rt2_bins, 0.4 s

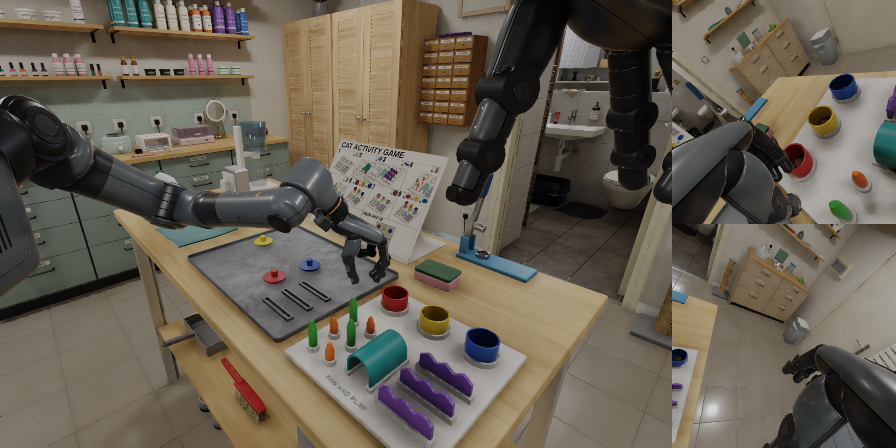R 649 -168 1264, 0 0 -100, 100 0 0, 96, tips 17 -13 122, 29 106 123, 6 107 125, -18 107 121. L 622 250 959, 1 0 -100, -99 -17 0, 25, tips 17 -26 124, 25 -68 125, 6 -67 125, -13 -40 66. Camera 493 -353 1319, 11 92 -38, 99 -12 -1

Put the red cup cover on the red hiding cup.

0 128 128 128 128 128 128 0 128 128 128 128 128 128 128 128 128 128 128 128 74 176 128 128 128 121 190 128 128 128 128 128 128 128 128 128 128 128 128
